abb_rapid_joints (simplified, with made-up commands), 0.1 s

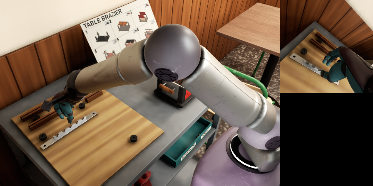R joints -54 47 -36 90 21 18 16, 603 265 82, 0 0 -100, 100 3 0, 22, tips 15 28 125, 23 65 126, 6 65 125, -10 40 66, -22 39 59. Torso joints 680. Base. Camera -28 526 738, 54 -53 -65, -71 -71 0
MoveAbsJ [-54.5,46.6,-36.2,90.1,20.8,17.5,15.8], v10, fine, tool0;
g_MoveTo 21.8;
Set_thumb [14.8,28.3,124.5];
Set_index [23.4,65.2,125.7];
Set_middle [6.2,65.1,125.3];
Set_ring [-9.9,40.1,66.0];
Set_little [-21.7,39.3,59.3];
Set_torso [680.2];
Set_base [0.0,0.0,0.0];

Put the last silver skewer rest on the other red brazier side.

MoveAbsJ [-54.0,47.6,-35.5,90.2,21.1,16.2,15.8], v80, fine, tool0;
g_MoveTo 21.7;
Set_thumb [14.7,28.0,124.5];
Set_index [23.4,65.1,125.7];
Set_middle [6.2,65.1,125.2];
Set_ring [-10.0,40.1,66.1];
Set_little [-21.6,39.3,59.1];
